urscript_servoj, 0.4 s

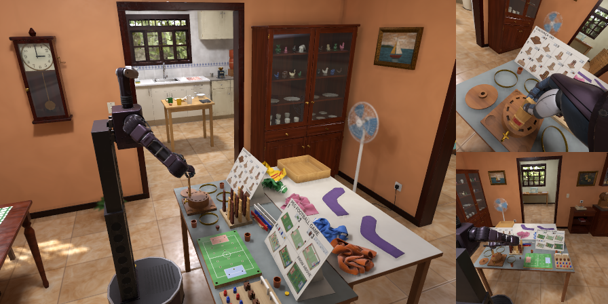R joints 44 36 -96 118 4 -62 95, 364 9 235, -6 28 -96, 98 20 0, 3, tips 15 34 104, 18 52 104, 4 49 102, -9 34 56, -18 33 50. Torso joints 927. Base. Camera 46 -1751 1127, 30 88 -38, 95 -33 -2
servoj([0.7729, 0.6353, -1.6717, 2.0638, 0.0733, -1.0747, 1.6554])
rq_move(245)
set_thumb([0.015, 0.034, 0.104])
set_index([0.018, 0.052, 0.104])
set_middle([0.004, 0.049, 0.102])
set_ring([-0.009, 0.034, 0.056])
set_little([-0.018, 0.033, 0.050])
set_torso([0.927])
set_base([0.000, 0.000, 0.0000])

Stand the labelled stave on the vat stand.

servoj([0.7588, 0.6280, -1.6726, 2.0382, 0.0585, -1.0577, 1.6580])
rq_move(255)
set_thumb([0.015, 0.048, 0.098])
set_index([0.018, 0.045, 0.102])
set_middle([0.003, 0.043, 0.100])
set_little([-0.018, 0.033, 0.051])
set_base([0.000, 0.000, -0.0001])
